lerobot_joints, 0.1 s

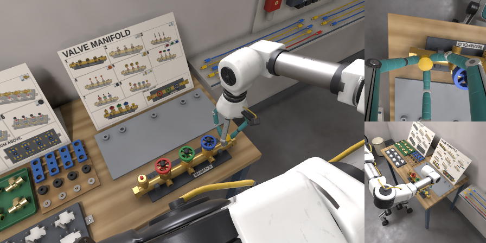R joints 14 87 -34 103 -98 71 121, 369 -471 74, 0 0 -100, 26 97 0, 25, tips 0 -19 199, 19 6 199, -13 11 199. Torso joints 511. Base. Camera 10 -193 769, 55 -20 -81, -38 -92 -3
{"j1.pos": 13.9, "j2.pos": 87.3, "j3.pos": -34.5, "j4.pos": 103.0, "j5.pos": -98.0, "j6.pos": 70.6, "j7.pos": 120.8, "grip.pos": 14, "thumb_x.pos": 0.0, "thumb_y.pos": -18.9, "thumb_z.pos": 198.8, "index_x.pos": 18.9, "index_y.pos": 6.2, "index_z.pos": 198.9, "middle_x.pos": -13.3, "middle_y.pos": 11.4, "middle_z.pos": 198.8, "t1.pos": 511.0, "forward.pos": 0.0, "left.pos": 0.0, "turn_left.pos": 0.0}

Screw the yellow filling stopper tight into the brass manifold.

{"j1.pos": 13.9, "j2.pos": 87.4, "j3.pos": -34.5, "j4.pos": 103.1, "j5.pos": -97.9, "j6.pos": 70.6, "j7.pos": 121.8, "grip.pos": 15, "thumb_x.pos": 0.0, "thumb_y.pos": -19.3, "thumb_z.pos": 198.5, "index_x.pos": 20.5, "index_y.pos": 7.7, "index_z.pos": 198.9, "middle_x.pos": -13.4, "middle_y.pos": 12.0, "middle_z.pos": 198.7, "t1.pos": 511.0, "forward.pos": 0.0, "left.pos": 0.1, "turn_left.pos": 0.0}
